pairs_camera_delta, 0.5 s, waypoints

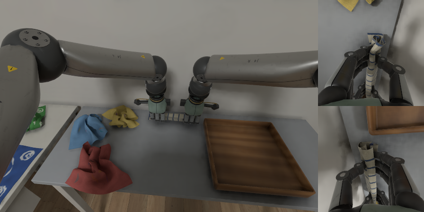R 145 53 728, 1 54 84, -10 84 -54, 9, tips 0 -16 144, 23 10 146, 0 11 146, -23 12 146. L -1 45 738, 5 54 84, 9 -84 53, 5, tips 0 13 143, 23 1 146, 0 -9 146, -23 -11 146. Base. Camera 551, 0 -76 -66

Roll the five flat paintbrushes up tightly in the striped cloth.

R: position x=-1 y=+5 z=-3 rotation rx=+7.2 ry=+0.0 rz=-0.2 grip=-9 thumb thumb_x=+0 thumb_y=+6 thumb_z=-2 index index_x=+0 index_y=-2 index_z=+0 middle middle_x=+0 middle_y=-4 middle_z=-1 ring ring_x=+0 ring_y=-3 ring_z=-2 | L: position x=+0 y=+5 z=-4 rotation rx=+7.3 ry=+0.6 rz=-1.0 grip=-5 thumb thumb_x=+0 thumb_y=-5 thumb_z=-2 index index_x=+0 index_y=+2 index_z=-1 middle middle_x=+0 middle_y=+3 middle_z=-1 ring ring_x=+0 ring_y=+3 ring_z=-1 | base forward=+0 left=+0 turn_left=+0.0
